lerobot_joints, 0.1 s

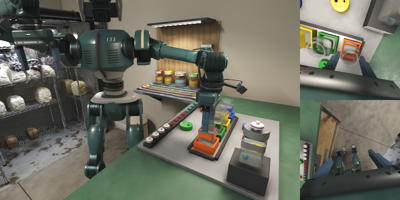R joints 114 37 -88 106 -66 100 -108, 398 -124 316, 0 0 -100, 0 -100 0, 110. L joints 56 70 -52 89 -101 95 73, 452 461 113, 1 -1 -100, 86 -51 1, 59. Torso joints 440. Base. Camera 973 294 390, -94 -6 -34, -5 100 -3
{"right_j1.pos": 114.3, "right_j2.pos": 36.5, "right_j3.pos": -88.0, "right_j4.pos": 105.6, "right_j5.pos": -66.4, "right_j6.pos": 100.2, "right_j7.pos": -108.3, "right_grip.pos": 100, "left_j1.pos": 56.1, "left_j2.pos": 70.3, "left_j3.pos": -52.1, "left_j4.pos": 88.6, "left_j5.pos": -100.8, "left_j6.pos": 94.7, "left_j7.pos": 73.1, "left_grip.pos": 54, "t1.pos": 439.7, "forward.pos": 0.0, "left.pos": 0.0, "turn_left.pos": 0.0}

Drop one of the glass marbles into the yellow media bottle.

{"right_j1.pos": 114.3, "right_j2.pos": 36.5, "right_j3.pos": -88.0, "right_j4.pos": 105.7, "right_j5.pos": -66.4, "right_j6.pos": 100.2, "right_j7.pos": -108.3, "right_grip.pos": 100, "left_j1.pos": 57.8, "left_j2.pos": 71.1, "left_j3.pos": -51.2, "left_j4.pos": 89.7, "left_j5.pos": -99.9, "left_j6.pos": 97.4, "left_j7.pos": 73.6, "left_grip.pos": 54, "t1.pos": 439.7, "forward.pos": -0.1, "left.pos": 0.1, "turn_left.pos": 0.0}
